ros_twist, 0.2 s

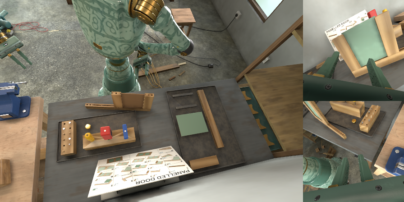R 450 -182 269, 6 70 -71, 99 -12 -3, 22. L 110 276 167, 86 51 -2, 38 -67 -64, 62. Base. Camera 585 537 961, -41 -14 -90, -52 85 11

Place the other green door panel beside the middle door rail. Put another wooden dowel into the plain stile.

right_twist: {linear: {x: 0.001, y: 0.002, z: 0.000}, angular: {x: 0.00, y: 0.00, z: 0.00}}
right_gripper: {position: 0.022}
left_twist: {linear: {x: 0.001, y: 0.002, z: -0.001}, angular: {x: 0.00, y: 0.00, z: 0.00}}
left_gripper: {position: 0.062}
cmd_vel: {linear: {x: 0.093, y: 0.246}, angular: {z: -0.04}}
